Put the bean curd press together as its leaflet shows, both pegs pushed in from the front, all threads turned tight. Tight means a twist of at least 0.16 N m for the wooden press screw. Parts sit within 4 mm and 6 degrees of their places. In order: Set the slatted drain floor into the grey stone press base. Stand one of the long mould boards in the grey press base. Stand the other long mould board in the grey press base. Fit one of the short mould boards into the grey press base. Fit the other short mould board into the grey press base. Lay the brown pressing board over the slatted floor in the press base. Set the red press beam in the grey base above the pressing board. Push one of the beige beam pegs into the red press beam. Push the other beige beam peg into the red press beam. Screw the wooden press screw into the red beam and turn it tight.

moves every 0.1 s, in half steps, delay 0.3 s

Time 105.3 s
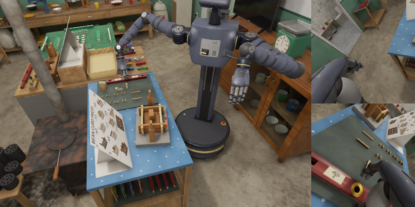C541 R425726596499600507521507402063t515508624i524585625m507586625r490541566l479539560e472632650 L588666449500600500537500593096t515512623i521394624m504394625r487393622l472396602e671650476

R503526496
R501526497502500499500t500505500i500495500m500495500
R500522500t500504500i500495500m500495500
R500518500t500504500i500495500m500495500
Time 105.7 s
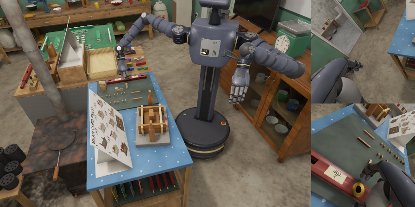C541 R425729596498600507521507403054t515512624i524580625m507582625r490541566l479539560e472633649 L588666449500600500537500593096t515512623i521394624m504394625r487393622l472396602e671650476

Rt500504500i500495500m500495500e503514505
R500502500t500504500i500496500m500495500
Ri500496500m500496500
Rt500504500i500496500m500495500
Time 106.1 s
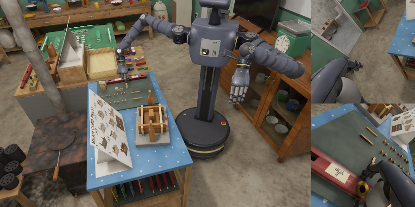C541 R425733596499600508521508403044t515517624i524575625m507576625r490541566l479539560e470635647 L588666449500600500537500593096t515512623i521394624m504394625r487393622l472396602e671650476

Rt500504500i500496500m500496500
Rt500499500i500501500m500496500
Rt500501500i500499500m499500500
Rt501506499i500497499m500498499l500501499
